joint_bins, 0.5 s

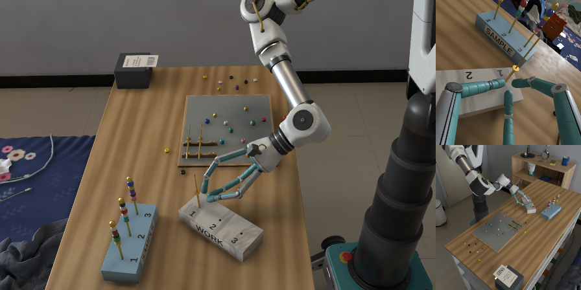R joints 64 21 -123 113 -6 -84 -154, 530 51 878, 80 10 -59, 12 -99 0, 13, tips 0 -13 200, 11 7 200, -11 7 199. Torso joints 460. Base. Camera 552 836 1729, -4 -75 -66, -100 9 -4

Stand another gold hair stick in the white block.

123 136 145 138 148 116 142 18 128 128 128 128 128 128 128 128 128 128 128 128 128
